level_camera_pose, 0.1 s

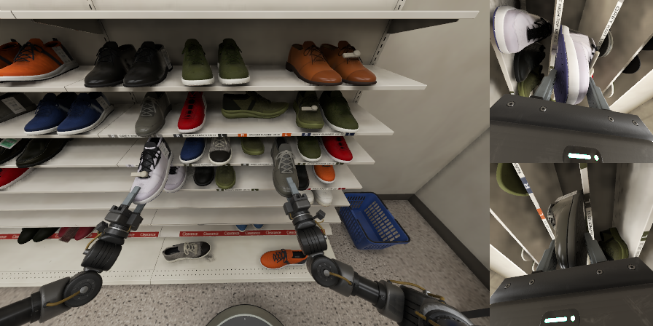R 169 492 420, -19 -17 97, -3 99 17, 47. L -391 499 380, 19 -20 96, -4 -98 -19, 53. Base. Head 0 42. Camera 1375, 0 67 74, 100 0 0
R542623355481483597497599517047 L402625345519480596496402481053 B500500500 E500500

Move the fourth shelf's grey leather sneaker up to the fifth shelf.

R542623363481481596497598518037 L402624350519480596496402481043
